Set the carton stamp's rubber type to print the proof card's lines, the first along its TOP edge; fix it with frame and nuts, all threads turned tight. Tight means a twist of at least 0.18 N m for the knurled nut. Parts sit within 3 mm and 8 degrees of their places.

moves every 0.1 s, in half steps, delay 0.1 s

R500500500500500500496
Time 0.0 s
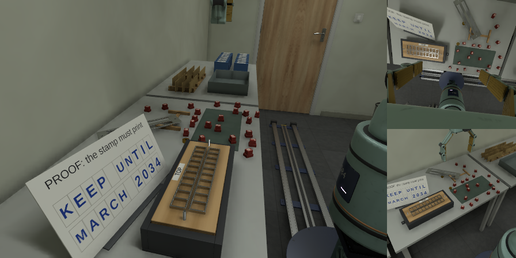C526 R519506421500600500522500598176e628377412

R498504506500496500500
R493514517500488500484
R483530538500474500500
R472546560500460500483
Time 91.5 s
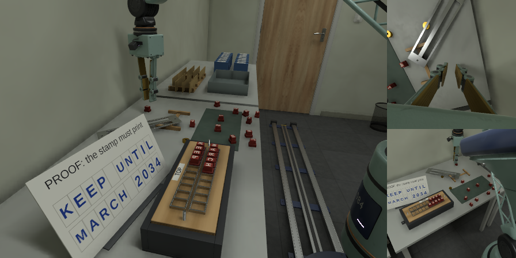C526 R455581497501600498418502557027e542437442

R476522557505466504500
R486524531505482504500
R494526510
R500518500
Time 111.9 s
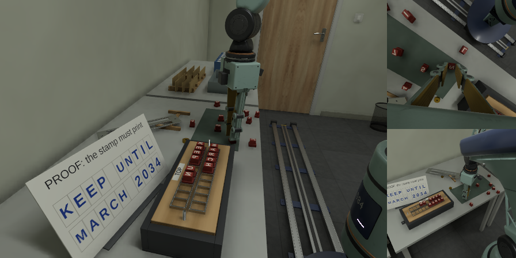C526 R536593436500600500524500403027e575399415

hold
R500500500500500500485
hold
hold
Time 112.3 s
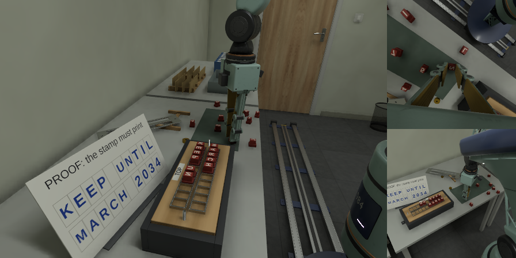C526 R536593436500600500524499403027e575399415

hold
hold
hold
R498484499500500500490
R499464497
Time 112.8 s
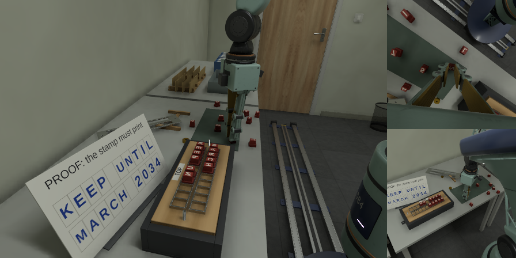C526 R536593436500600500524499403018e575399415

R500432494500498500500
R493410484500494500500
R482414448500480500500
R465438409501464498500
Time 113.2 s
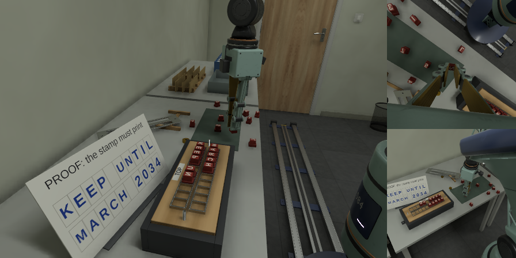C526 R536580434500600500526500403018e586391408

R457464385499456497500
R457478380496452499500
R455486377494450500500
R455486373491450501500
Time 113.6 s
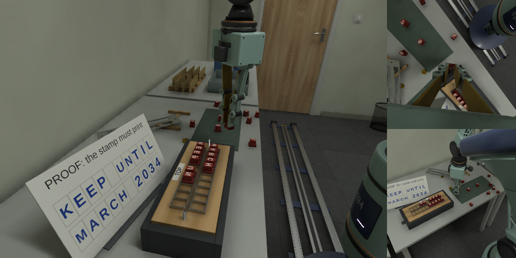C526 R528570412501600503554502416018e590387392

R454486370491450501500
R456486371494450500500
R456486371494450500500
R457488374492450499500
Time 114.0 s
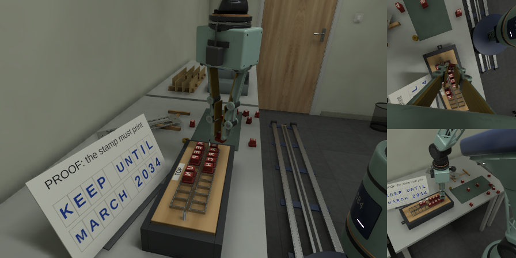C526 R518566385501600504581502442018e588387378

R459494385491454501500
R464502400491460501500
R477524433493474502500
R488546465496486500500
